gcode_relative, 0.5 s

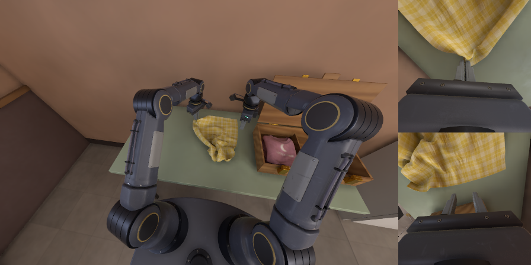R 554 -148 119, 0 0 -100, 97 -24 0, 39. L 627 118 54, 0 0 -100, -85 53 0, 2. Base. Camera 48 11 651, 61 9 -79, 15 -99 0

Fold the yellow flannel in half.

T1 G91 G1 X67.7 Y11.5 Z-31.4 A0.0 B0.1 C7.5 S41.6
T2 G91 G1 X0.0 Y0.0 Z0.0 A0.0 B0.0 C0.0 S4.9
